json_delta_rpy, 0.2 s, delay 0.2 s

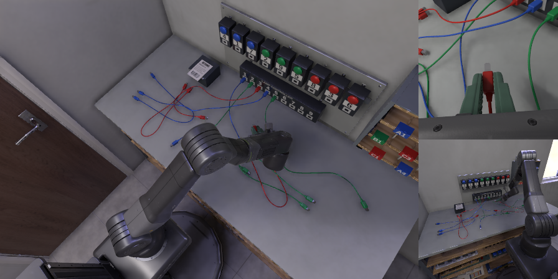R 675 -47 113, 45 71 -54, 81 -58 -10, 13. Base. Camera 229 -345 1145, 25 37 -90, 66 -74 -12

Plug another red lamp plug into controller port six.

{"arm": {"position": {"x": 10.4, "y": -1.6, "z": 2.8}, "rotation": {"roll": 8.6, "pitch": 5.5, "yaw": -6.8}, "grip": 0.00}}
